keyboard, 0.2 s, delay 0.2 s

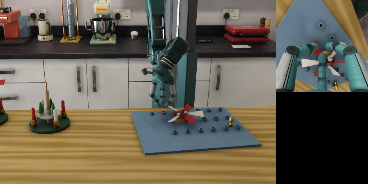R 106 522 1275, 0 100 0, 90 0 44, 21, tips 0 -19 152, 16 9 152, -17 10 152. Base. Camera 600, 0 35 94, 100 -1 0

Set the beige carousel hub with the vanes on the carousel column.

> d29 f1 s10
